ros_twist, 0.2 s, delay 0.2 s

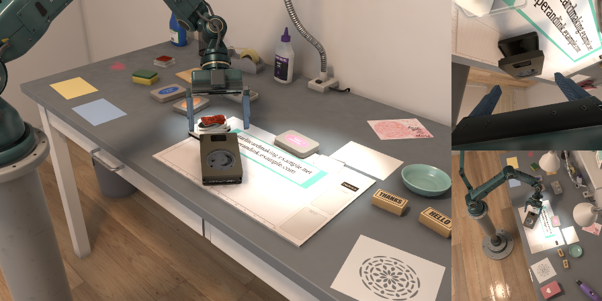R 419 -133 103, -41 -49 -77, 77 -64 0, 110. Camera -180 -763 582, 59 60 -53, 71 -70 0

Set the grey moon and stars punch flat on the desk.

twist: {linear: {x: -0.016, y: -0.024, z: -0.116}, angular: {x: 0.00, y: 0.00, z: 0.00}}
gripper: {position: 0.110}
